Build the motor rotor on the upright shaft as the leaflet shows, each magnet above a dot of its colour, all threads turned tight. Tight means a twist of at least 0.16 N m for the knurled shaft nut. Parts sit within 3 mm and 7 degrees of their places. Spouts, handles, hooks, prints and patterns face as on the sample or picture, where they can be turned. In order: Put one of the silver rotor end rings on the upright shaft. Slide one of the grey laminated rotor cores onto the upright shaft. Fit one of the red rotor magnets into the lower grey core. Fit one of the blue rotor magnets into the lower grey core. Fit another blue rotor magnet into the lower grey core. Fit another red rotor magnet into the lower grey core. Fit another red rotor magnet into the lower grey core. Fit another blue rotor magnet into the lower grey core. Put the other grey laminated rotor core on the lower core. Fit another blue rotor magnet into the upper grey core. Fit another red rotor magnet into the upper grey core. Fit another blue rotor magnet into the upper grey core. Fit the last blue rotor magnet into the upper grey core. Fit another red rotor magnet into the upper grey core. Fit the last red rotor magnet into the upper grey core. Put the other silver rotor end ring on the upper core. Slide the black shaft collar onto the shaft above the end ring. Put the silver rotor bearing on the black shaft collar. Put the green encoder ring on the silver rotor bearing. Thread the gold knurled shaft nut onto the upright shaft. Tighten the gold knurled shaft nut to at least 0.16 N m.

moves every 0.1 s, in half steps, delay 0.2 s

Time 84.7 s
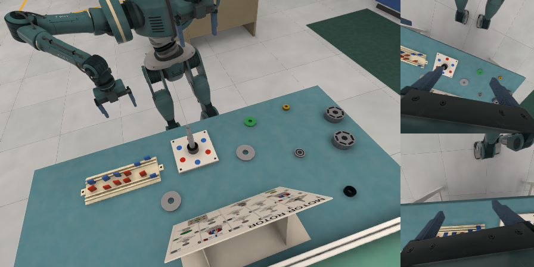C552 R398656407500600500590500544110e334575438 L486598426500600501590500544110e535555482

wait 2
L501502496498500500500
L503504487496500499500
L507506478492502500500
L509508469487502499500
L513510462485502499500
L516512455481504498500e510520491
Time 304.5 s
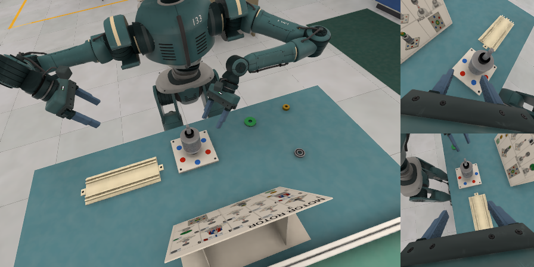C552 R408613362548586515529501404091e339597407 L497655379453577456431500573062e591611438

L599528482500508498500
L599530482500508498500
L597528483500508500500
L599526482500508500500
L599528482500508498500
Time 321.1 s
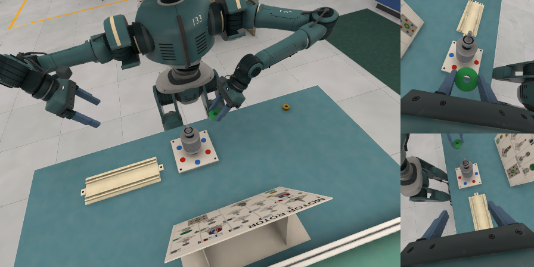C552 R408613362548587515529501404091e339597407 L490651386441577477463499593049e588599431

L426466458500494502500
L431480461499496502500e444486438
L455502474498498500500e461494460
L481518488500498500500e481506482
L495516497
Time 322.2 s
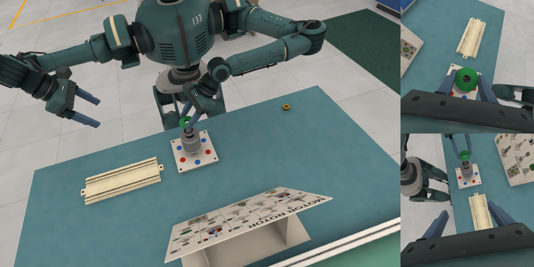C552 R408613362548586515529501404091e339597407 L469645374442577474459499591049e573596411

L498522500
L500524500
L500524502
L500524500
L500522500
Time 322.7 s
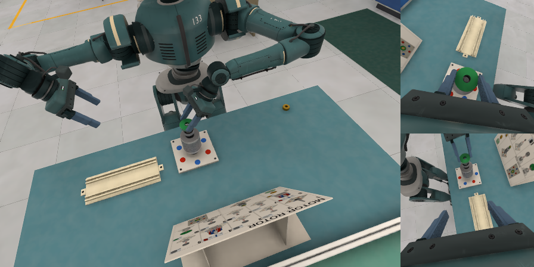C552 R408613362548586515529501404091e339597407 L468650375442577474459499591049e572600411

L500520500
L500516500
L500516500
hold
hold
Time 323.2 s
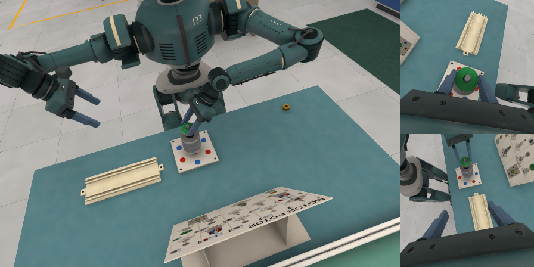C552 R408613362548586515529501404091e339597407 L468655375442577474459499591049e572603411

hold
L500500500
hold
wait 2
L500500500500500500520
hold
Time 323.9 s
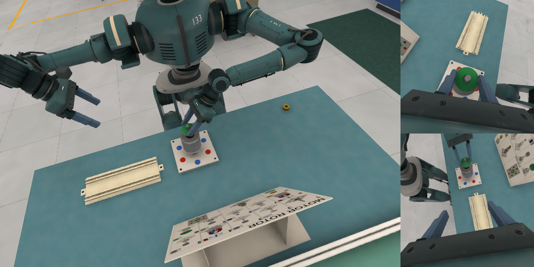C552 R408613362548586515529501404091e339597407 L468655375442577474459499591049e572603411

hold
hold
hold
hold
L516498508
L537496518
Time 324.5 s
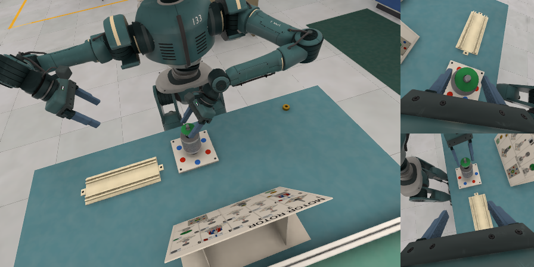C552 R408613362548586515529501404091e339597407 L468655375442577474459499591069e572603411

L562494528501502496500
L581496538502504493483
L593502543504506491500e558480577
L598510548505508486500e555478581
L599516550506510484500
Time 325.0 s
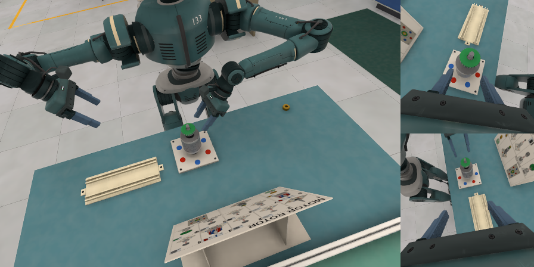C552 R408613362548586515529501404091e339597407 L486655383444580477461500592054e585600426

L599522550508512482500
L596526549507512480500
L598528548507512480500
L598528548507512480500
L598530548505510480500
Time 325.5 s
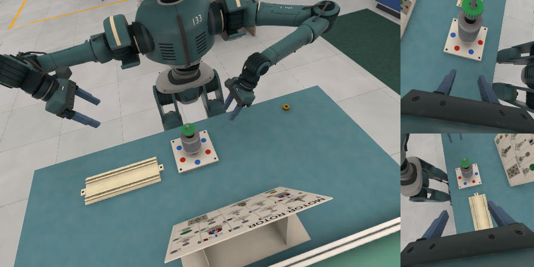C552 R408613362548586515529501404091e339597407 L513660396456589487471500596052e596599449

L598530548505510478500
L599528550505512478500
L601528550505512478500
L600528548505512478500
L600526548505510478500
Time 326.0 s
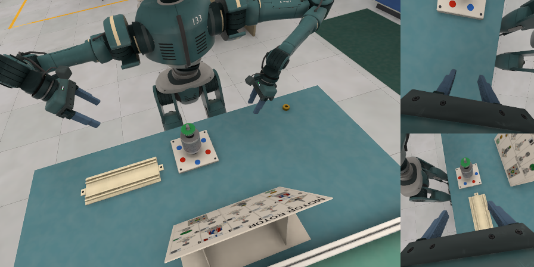C552 R408613362548586515529501404091e339597407 L540668410472596495481500598052e598600472

L600526546505510478500
L600528546503512479500
L598528546503512479500
L593532543503510479500
Re498500500 L579534536502508483500e486504543
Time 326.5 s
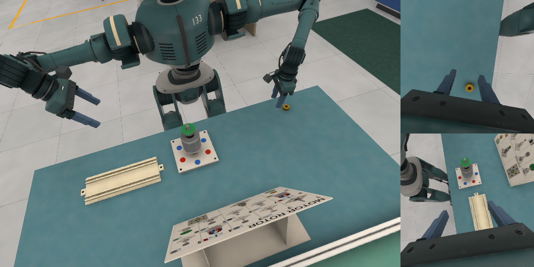C552 R408613362548586515529501404091e339597407 L567675423491600500492499600052e595600491

L554534526501506487500
L528528512
L510518506
L502506501500500498500
hold
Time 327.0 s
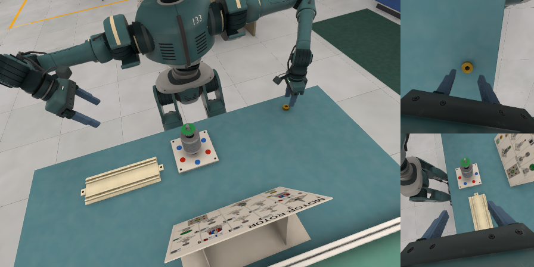C552 R408613362548586515529501404091e339597407 L579683429500600501496499600052e593600497

hold
L495512497
L493526496500500500490
L493536496
L494536499
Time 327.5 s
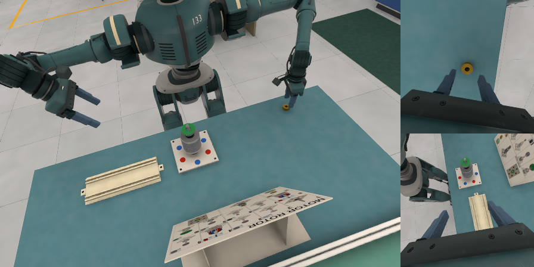C552 R408613362548586515529501404091e339597407 L579686428501600501497499600052e594600495

L496530501
L498524500
L500514498
hold
hold
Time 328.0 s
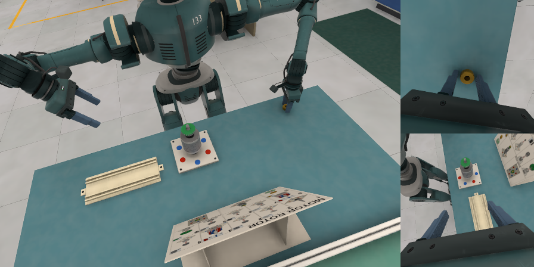C552 R408613362548586515529501404091e339597407 L578693428501600501497499600042e595601491

L500500500500500500460
hold
hold
hold
hold
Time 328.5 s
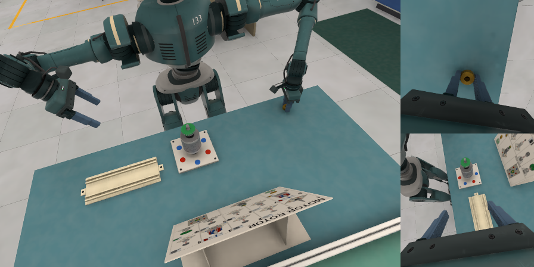C552 R408613362548586515529501404091e339597407 L578693428501600501497499600028e595601491

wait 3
L498480500
L495458497
L479436491
L460424481
L441428469
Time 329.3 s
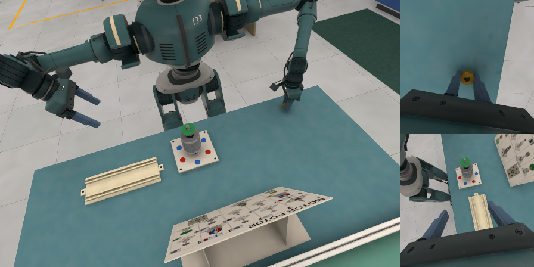C552 R408613362548586515529501404091e339597407 L576685427501600500497500600028e594600493

L425440461
L415452457500500502500
Re500500500 L409458454e515490402
L407462455e509484387
L409464454e500480381
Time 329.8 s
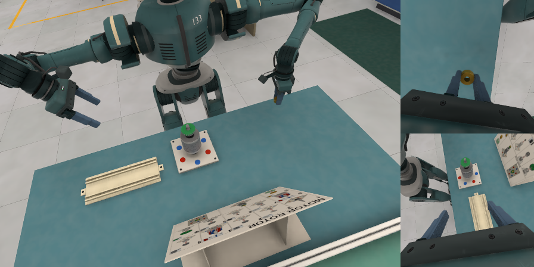C552 R408613362548587515529501404091e339597407 L558670418501600501497499600028e598599476

L409464454
L408462452
L408464452
L406464453
L409464454e447474391
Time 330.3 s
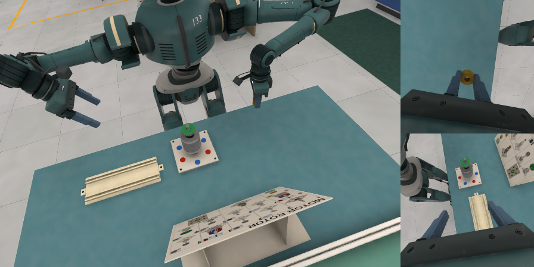C552 R408613362548587515529501404091e339597407 L533660405501600501496499600028e594594442

L409462454e439470400
L409462454500502502500e433474409
L409464454e429478419
L409464454e422478426
L409462454e420478435
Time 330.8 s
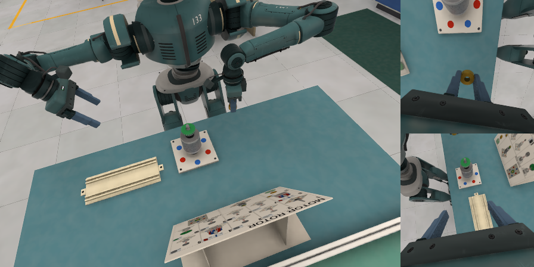C552 R408613362548587515529501404091e339597407 L508650393501600501497499600028e576587415

L409464454e416478442
L411470454e416482450
L415480457
L425492461
L450510473
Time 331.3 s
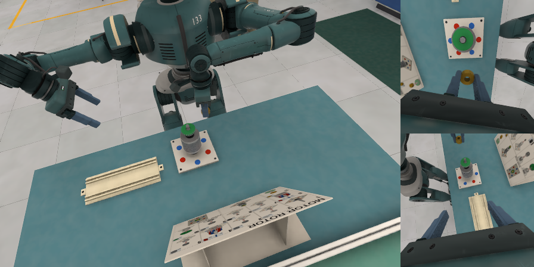C552 R408613362548587515529501404091e339597407 L483641380501600501497499600028e552582400

L476522487
L495518495
hold
hold
hold
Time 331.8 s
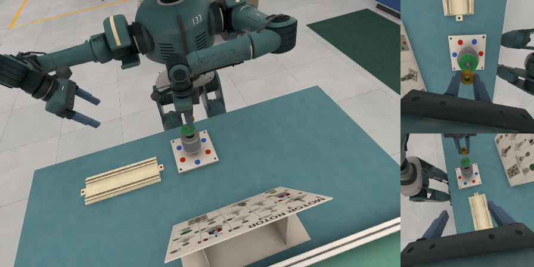C552 R408613362548586515529501404091e339597407 L474644375501600501497499600028e545584397

hold
L500500500
L496504501
L494508499
L492508500
L494508499
L494508499
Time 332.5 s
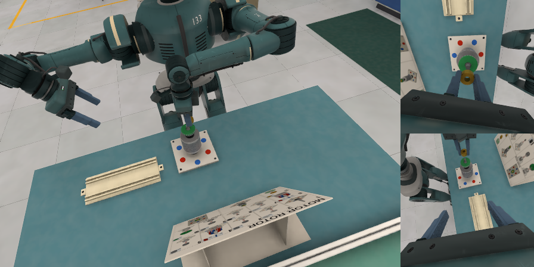C552 R408613362548586515529501404091e339597407 L473645375501600501497499600028e544584396

L494508499
L492508500
L494510499
L496510499
L498510500
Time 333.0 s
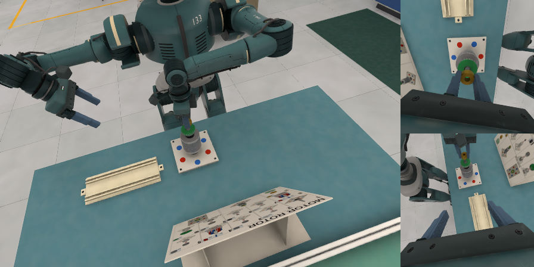C552 R408613362548586515529501404091e339597407 L471648375501600501497499600028e543586395

L498510500
L498510500
L500510500
L500512500
L500512500
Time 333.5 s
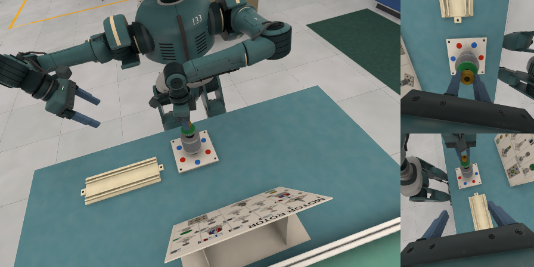C552 R408613362548586515529501404091e339597407 L470650375501600501497499600028e542587395

L500510500
L500508500
L500500500
hold
hold
hold
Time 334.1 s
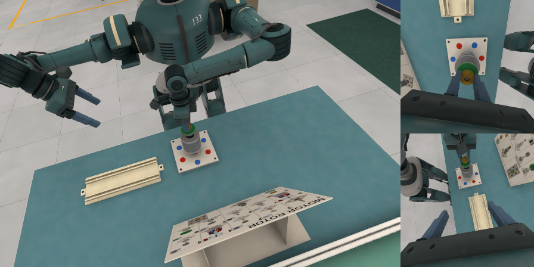C552 R408613362548586515529501404091e339597407 L470652375501600501497499600028e542588395

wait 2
L500500500500528502500
L500500500500558502500
L500500500500578500500
L500500500500590500500
L500500500500596500500
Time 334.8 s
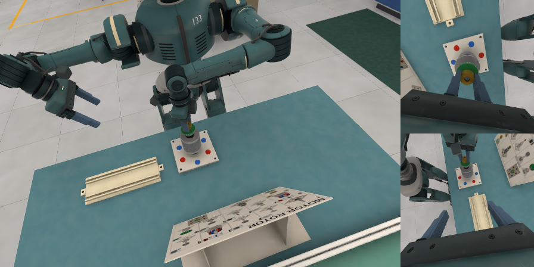C552 R408613362548586515529501404091e339597407 L470652375501600501533499594028e542589395

L500500500500598500500
L500500500500598500500
L500500500500596500500
L500500500500598500500
L500500500500598500500
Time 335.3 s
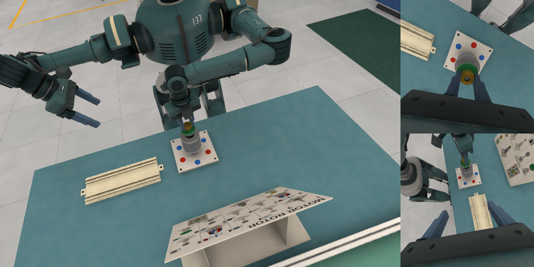C552 R408613362548586515529501404091e339597407 L470652375501600501595499532028e543591395

L500500500500596500500
L500500500500596500500
L500500500500596500500
L500500500500594500500
L500500500500586500500
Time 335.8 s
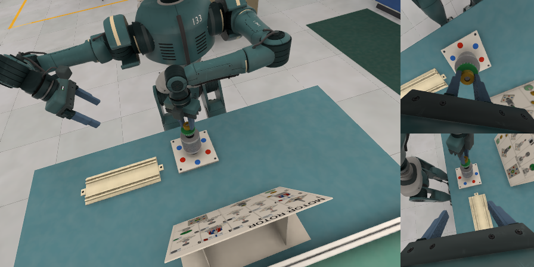C552 R408613362548586515529501404091e339597407 L470652375501600501583500445028e543593395

L500500500500570500500
L500500500500540502500
L500500500500514502500
hold
hold
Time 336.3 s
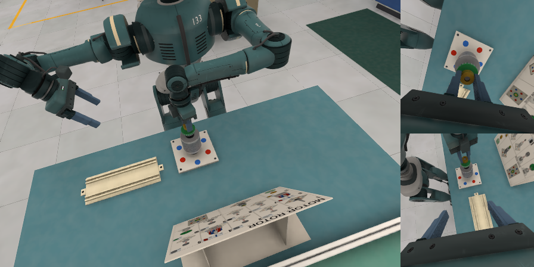C552 R408613362548586515529501404091e339597407 L470652375501600501545501411028e543594395

L500500500500500500510
hold
hold
hold
L500500500500482500500
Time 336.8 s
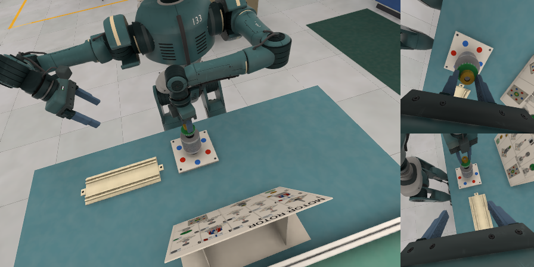C552 R408613362548586515529501404091e339597407 L470652375501600501545500411038e543594394

L500500500500452500500e502490501
L500500500500426500500
L500500500500406500500
L500500500500396500500
L500500500500392500500
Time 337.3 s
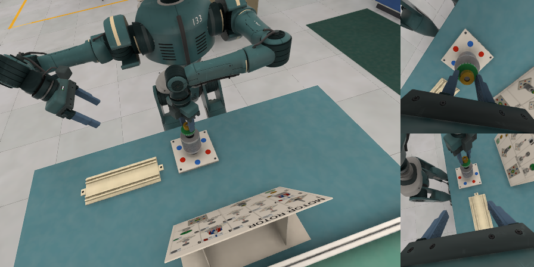C552 R408613362548586515529501404091e339597407 L470652375501600501583500444038e543592395

L498500500500392500500
L500500500500392500500
L500500500500390500500
L500500500500392502500
L500500500500394502500
